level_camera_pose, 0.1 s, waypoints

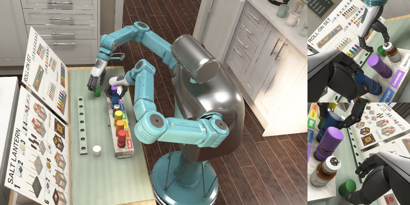R -159 923 1063, -3 100 -6, -46 -7 -89, 49, tips 15 15 125, 21 79 125, 4 79 125. L -60 872 953, -7 100 1, 99 7 -13, 24, tips 15 -27 124, 21 -66 125, 4 -66 125. Base. Camera 996, 9 68 73, 99 -13 0
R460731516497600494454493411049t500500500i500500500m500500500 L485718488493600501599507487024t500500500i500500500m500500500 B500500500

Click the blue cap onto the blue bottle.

R460733516497600494453493412046t500503500i500497500m500497500 L485718488493600501599507486010t501478493i500516495m501509497
